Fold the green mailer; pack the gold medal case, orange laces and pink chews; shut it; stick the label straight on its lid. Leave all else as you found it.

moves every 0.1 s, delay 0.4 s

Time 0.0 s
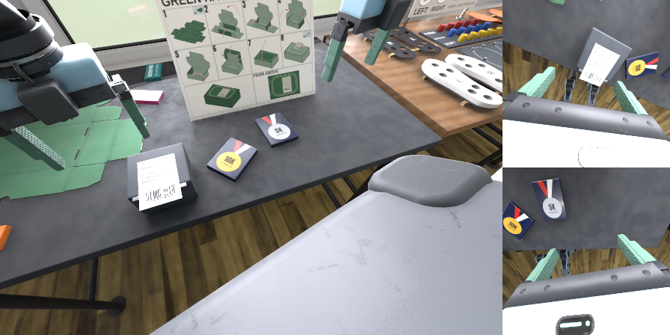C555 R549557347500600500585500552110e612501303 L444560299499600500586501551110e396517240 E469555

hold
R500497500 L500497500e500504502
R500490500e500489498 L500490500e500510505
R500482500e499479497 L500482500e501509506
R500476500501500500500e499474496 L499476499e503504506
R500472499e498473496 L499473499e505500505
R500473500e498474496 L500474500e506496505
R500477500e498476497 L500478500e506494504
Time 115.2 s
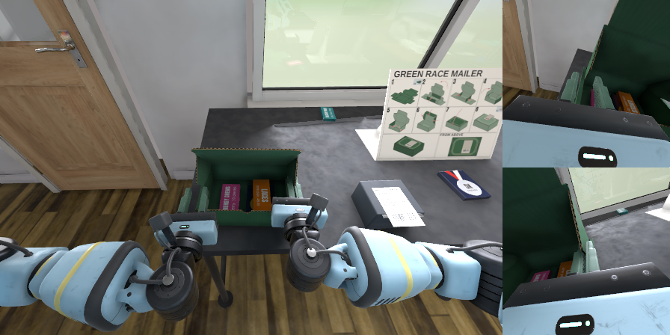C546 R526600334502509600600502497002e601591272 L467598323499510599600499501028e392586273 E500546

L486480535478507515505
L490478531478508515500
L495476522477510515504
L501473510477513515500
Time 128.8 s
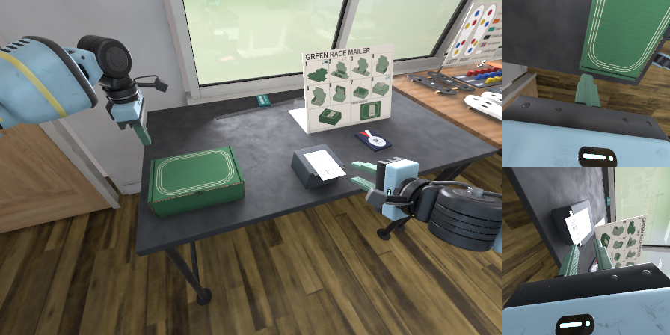C546 R563592332474547585486411544030e640550245 L428590359500600500527500404000e396540289 E500546

R494528511513499504496e490529508
R493519516e489521512
R493510520e490511515
R493503522501500500500
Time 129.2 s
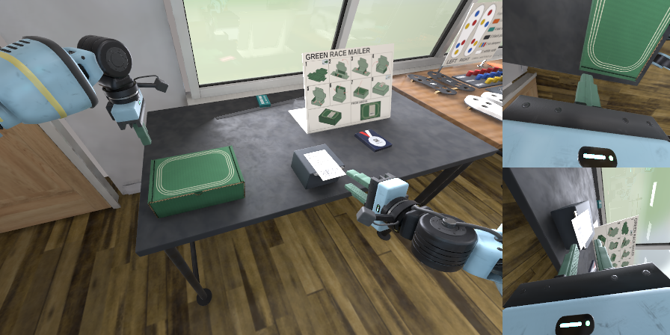C546 R562601334472530591491405529030e639559244 L428590359500600500527500404000e396540289 E500546

R494500520501500500474
R496500512
hold
R500500500
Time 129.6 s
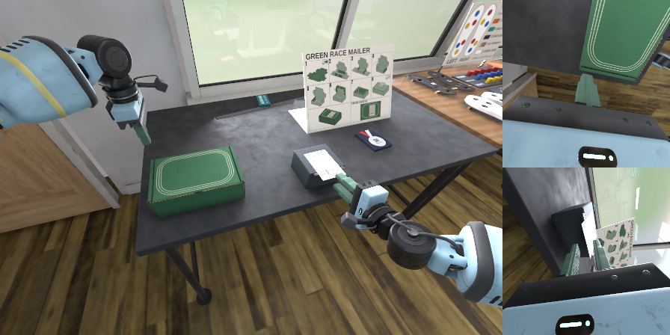C546 R559608341470521593494402520026e635568248 L428590359500600500527500404000e396540288 E500546

hold
hold
R500502499
R501497498
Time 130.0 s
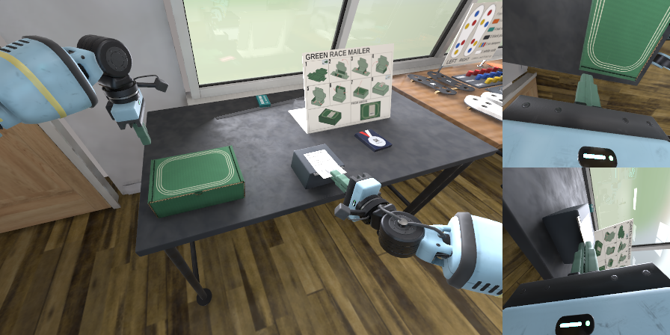C546 R558608346470519593495402519000e633570252 L428590359500600500527500404000e396540289 E500546

R501490496
R502486493499500499500
R504485490
R505486486
R506485483
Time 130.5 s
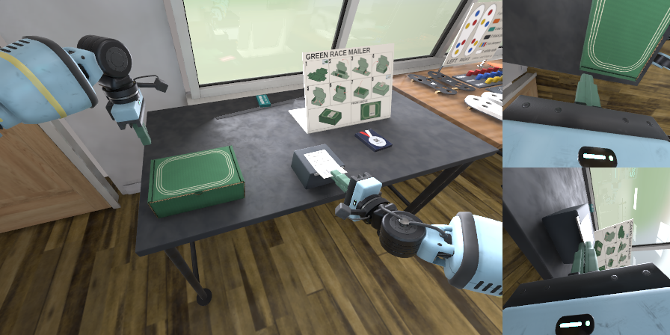C546 R558607345470520593494402519000e633569252 L428590359500600500527500404000e396540288 E500546

R506485481
R505487483
R503492490
hold
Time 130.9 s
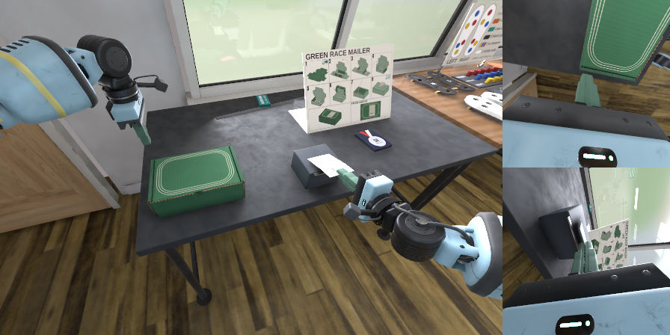C546 R559600340470521593494402520000e636565249 L428590359500600500527500404000e396540288 E500546

hold
hold
R474495503501500501500
R448490505502501501500e475518543
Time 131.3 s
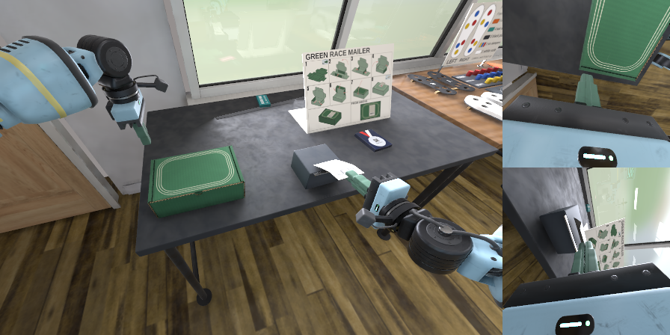C546 R561596334470521593494402520000e639562243 L428590359500600500527500404000e396540289 E500546

R435488507503501501500e464521554
R436491507503501500500e458521552
R437493506502501500500e452522548
R436493505e447521544
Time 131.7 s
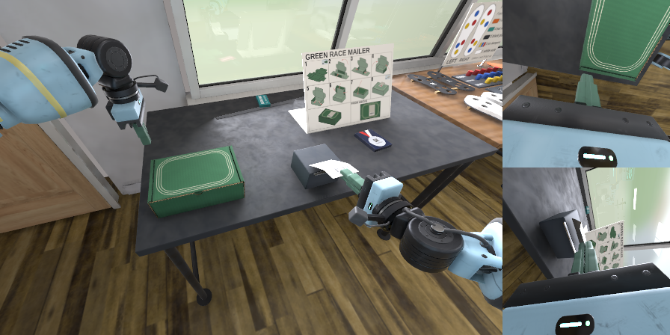C546 R558595335470520593494402519000e637563246 L428590359500600500527500404000e396540289 E500546

R437495506501501501500e444518539
R435495506e440515535
R436495505501501500500e438512530
R436496505e437509524
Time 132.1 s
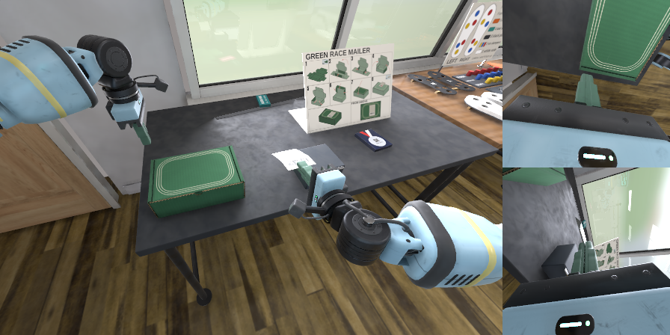C546 R527591338472516594495401515000e620572268 L428590359500600500527500404000e396540289 E500546

R437496505501500501500e438506518
R437495506502500501500e437503513
R437497506e436502509
R441500504e440501503
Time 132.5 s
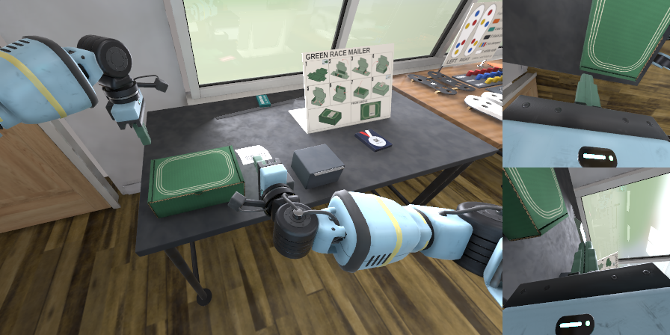C546 R500589341473515595495401514000e595579283 L428590359500600500527500404000e396540288 E500546

R460513499e459506497
R481524495499500500500e480511493
R496521495e495510495
R500508498
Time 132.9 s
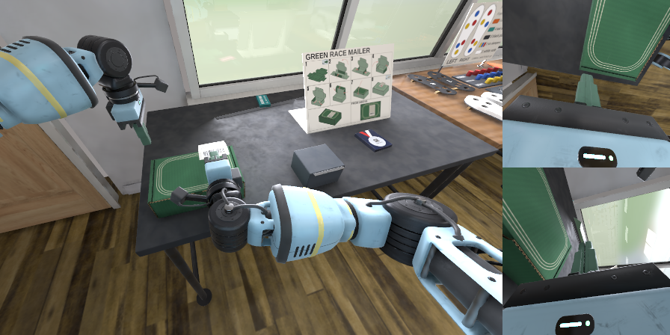C546 R473587343473513595496401512000e568581290 L428590359500600500527500404000e396540288 E500546

hold
hold
hold
hold
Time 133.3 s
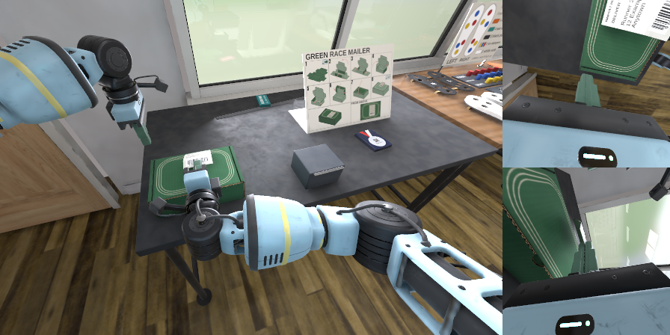C546 R465594342473514595496401513000e556584288 L428590359500600500527500404000e396540288 E500546

hold
hold
hold
R501505500498500500500 L520504501
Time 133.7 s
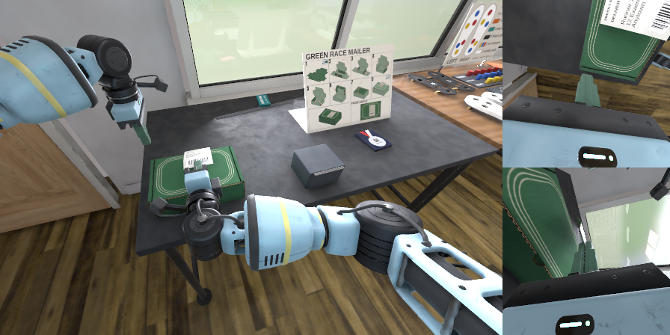C546 R465594342473514595496401513000e556584288 L428590359500600500527500404000e396540289 E500546

R501510500497500499500 L541508502e521500510
R501513500 L551510503
R501512498499500500500 L549509504
R501512496 L549511503
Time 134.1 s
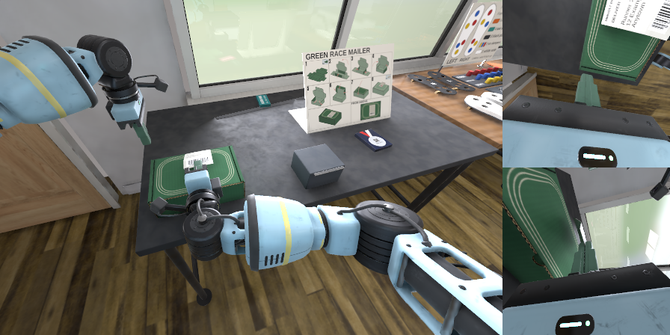C546 R465594342473514595496401513000e556584288 L428590359500600500527500404000e396540288 E500546

R501511496 L546511502
R501511496 L529518501
R501510497 L511525500
R500506498 L500526499e499510500
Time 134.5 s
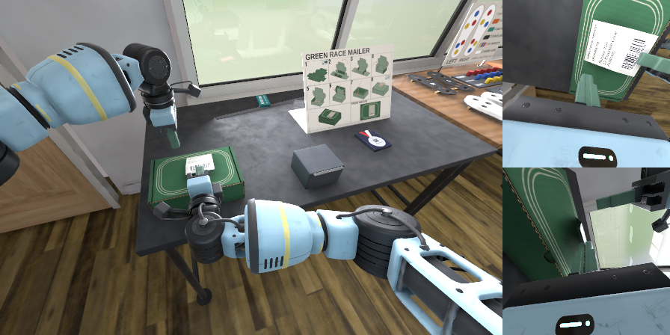C546 R465600342473517595496401516000e557586287 L449595360500600500527500404000e407542294 E500546

L499522499
R500500500 L499517499
L500512500
R500499500 L500507500
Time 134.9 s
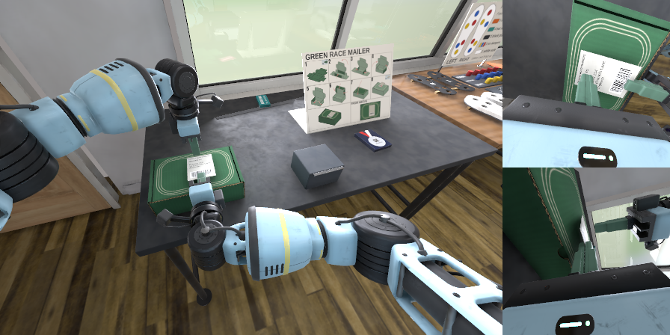C546 R466604340473517595496401516000e557588285 L460603360500600500527500404000e417546296 E500546

R500497500500500500512
R500496500
R500496498
R503496490e503498501
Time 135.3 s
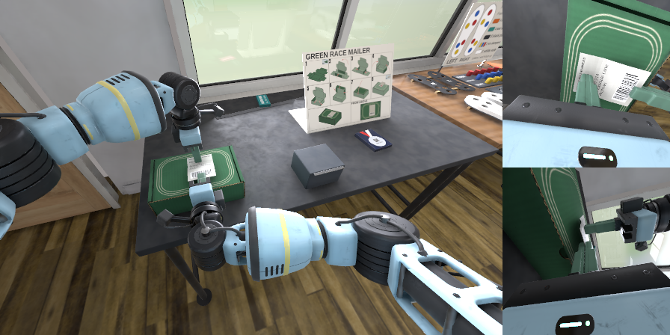C546 R466604340473517595496401516000e557589285 L459608360500600500527500404000e416549296 E500546

R508495482500500500504
R522493483
R536492490500500500509 L500503499
R546491503e545492502 L502496493
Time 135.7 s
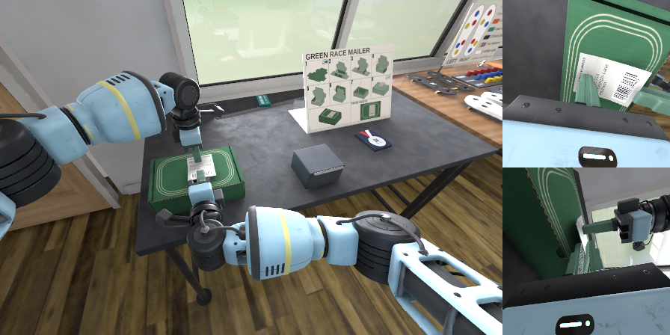C546 R466602339473517595496401516012e557588286 L459608360500600500527500404000e416549296 E500546

R551490514500501500513e550486502 L504489485
R551489523e550483499 L505489480
R548490527500500500512e546483496 L506497478
R546491533e543482495 L504508486
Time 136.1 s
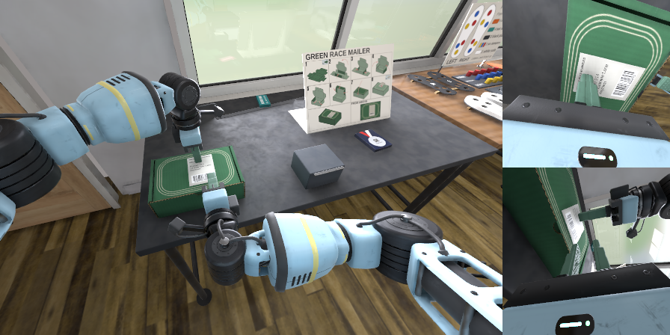C546 R477600333473517595496401517025e566588285 L459608360500600500527500404000e416549296 E500546

R542494533e536483494 L501514495
R526496522e521489496 L500510500
R509498508 L500502499
L502494493
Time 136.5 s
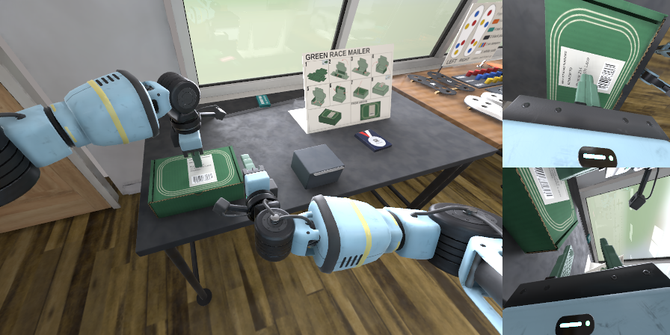C546 R498595343474517595496401517050e587582285 L462606351500600500526500404000e410547295 E500546

L504488486
L506489480
L506498478
L504507485
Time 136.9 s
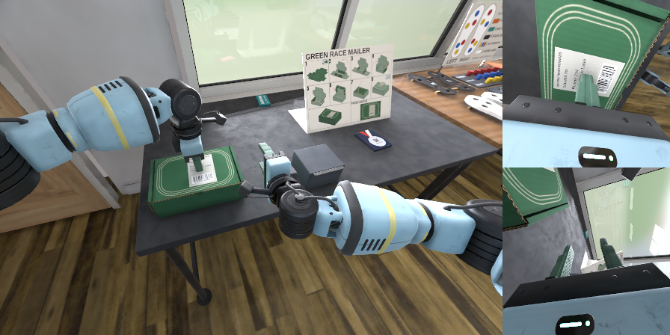C546 R507594350474517595496401517050e597577283 L462609350500600500526500404000e410549294 E500546

L502513495
L501511500e501501500
L499500500500499500500
L490478498500498500500
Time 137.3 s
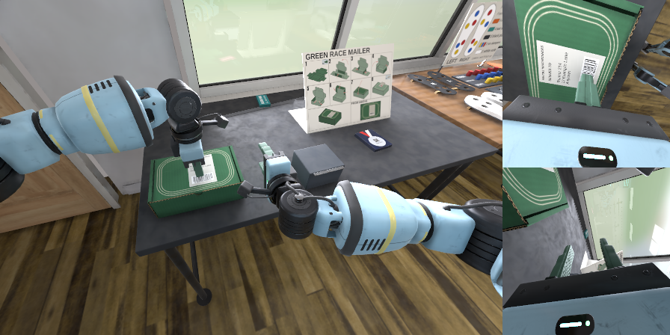C546 R507594350474517595496401517050e597577283 L464606343500600500526500404000e405547293 E500546

L478459496500495500524
L459460494500491500500
L444474490500488500540e459486477
L436482489500487500500
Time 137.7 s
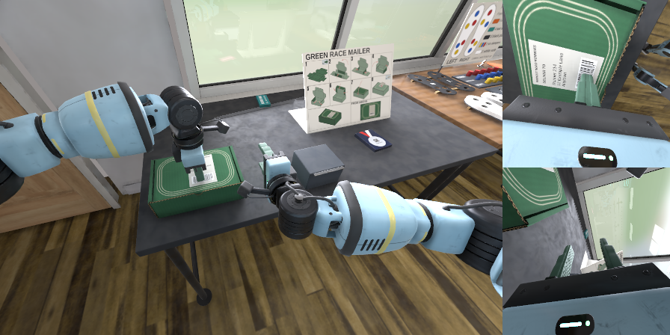C546 R507594350474517595496401517050e597577283 L464608341500600500527500404000e405548293 E500546

L437482489500487500528
L437482489500486501500
L441484489499487501500
L462490493499492500500e482495481
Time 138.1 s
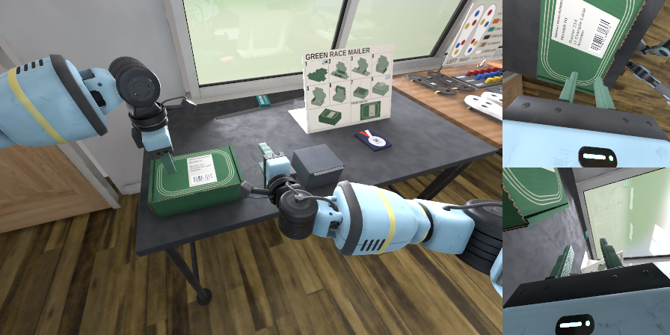C546 R507594350474517595496401517050e596577283 L448595339500600500539500408031e392541286 E500546

L487497498
hold
hold
L500500500
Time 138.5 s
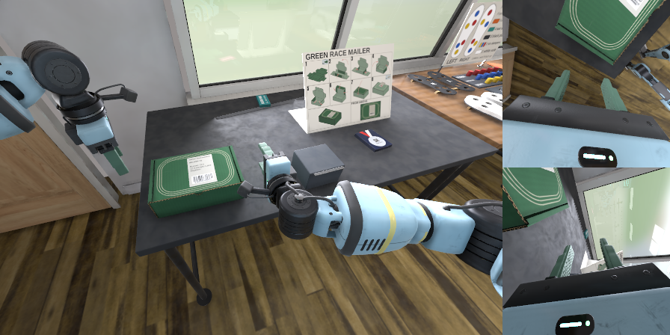C546 R507594350474517595496401517050e597577283 L422587334500600500556500417059e376540273 E500546

hold
hold
hold
hold
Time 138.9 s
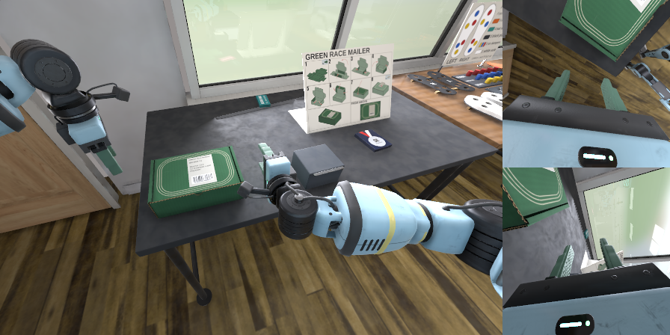C546 R507594350474517595496401517050e596577283 L419587334500600500558500418059e374539271 E500546

hold
hold
hold
hold
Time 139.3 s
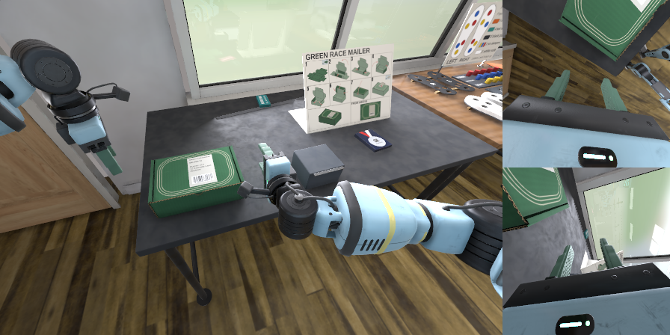C546 R507594350474517595496401517050e597577283 L419587334500600500558500418059e374539271 E500546

hold
hold
hold
